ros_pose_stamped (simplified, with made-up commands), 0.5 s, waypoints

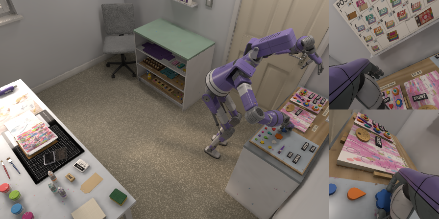R 493 -133 12, -1 0 -100, 67 75 0, 29, tips 16 16 107, 16 77 108, 6 43 74, -10 40 66. L 477 162 399, 0 0 -100, -100 0 0, 96, tips 15 12 123, 21 -106 124, 4 -106 125, -13 -107 122. Base. Camera 321 -1618 1440, -37 59 -72, 84 54 1
right_pose: {position: {x: 0.4928, y: -0.1328, z: 0.0116}, orientation: {x: -0.356, y: -0.934, z: 0.001, w: 0.003}}
right_gripper: {position: 0.0289}
right_thumb: {thumb_x: 0.0163, thumb_y: 0.0164, thumb_z: 0.1067}
right_index: {index_x: 0.0159, index_y: 0.0774, index_z: 0.1076}
right_middle: {middle_x: 0.0062, middle_y: 0.0432, middle_z: 0.0738}
right_ring: {ring_x: -0.0104, ring_y: 0.0402, ring_z: 0.0663}
left_pose: {position: {x: 0.4766, y: 0.1619, z: 0.3988}, orientation: {x: -0.707, y: 0.707, z: 0.001, w: 0.001}}
left_gripper: {position: 0.0960}
left_thumb: {thumb_x: 0.0151, thumb_y: 0.0120, thumb_z: 0.1231}
left_index: {index_x: 0.0211, index_y: -0.1057, index_z: 0.1242}
left_middle: {middle_x: 0.0040, middle_y: -0.1062, middle_z: 0.1253}
left_ring: {ring_x: -0.0125, ring_y: -0.1069, ring_z: 0.1215}
base: {forward: 0.0000, left: 0.0000, turn_left: 0.000}

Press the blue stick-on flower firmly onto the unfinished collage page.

right_pose: {position: {x: 0.4927, y: -0.1333, z: 0.0090}, orientation: {x: -0.357, y: -0.934, z: 0.000, w: 0.003}}
right_gripper: {position: 0.0232}
right_thumb: {thumb_x: 0.0162, thumb_y: 0.0200, thumb_z: 0.1062}
right_index: {index_x: 0.0160, index_y: 0.0721, index_z: 0.1074}
right_middle: {middle_x: 0.0063, middle_y: 0.0434, middle_z: 0.0733}
right_ring: {ring_x: -0.0104, ring_y: 0.0402, ring_z: 0.0664}
base: {forward: 0.0001, left: 0.0001, turn_left: 0.000}
